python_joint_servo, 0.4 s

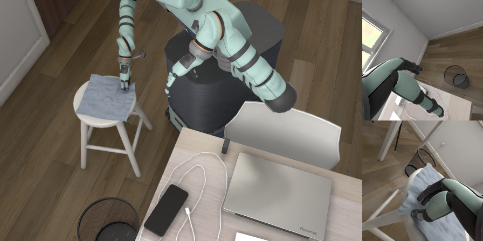R joints 20 60 -33 130 40 -55 33, 412 -187 462, -1 0 -100, 74 68 0, 20, tips 12 22 105, 18 56 105, 4 55 105. L joints 119 105 -29 117 155 -135 98, 464 315 1009, 0 0 -100, -100 0 0, 81, tips 13 10 103, 18 -89 104, 3 -90 105. Torso joints 15. Camera 868 867 1846, -33 -45 -83, -81 59 0
right.servo_j([0.347, 1.048, -0.578, 2.265, 0.707, -0.952, 0.581])
right.gripper.move(0.020)
right.move_thumb(0.012, 0.022, 0.105)
right.move_index(0.018, 0.056, 0.105)
right.move_middle(0.004, 0.055, 0.105)
left.servo_j([2.069, 1.833, -0.514, 2.035, 2.710, -2.360, 1.707])
left.gripper.move(0.081)
left.move_thumb(0.013, 0.010, 0.103)
left.move_index(0.018, -0.089, 0.104)
left.move_middle(0.003, -0.090, 0.105)
torso.move(0.015)

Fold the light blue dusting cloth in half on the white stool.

right.servo_j([0.381, 1.023, -0.591, 2.245, 0.715, -0.971, 0.582])
right.move_thumb(0.013, 0.023, 0.105)
right.move_index(0.017, 0.056, 0.105)
right.move_middle(0.004, 0.056, 0.105)
left.servo_j([2.072, 1.830, -0.514, 2.033, 2.712, -2.365, 1.710])
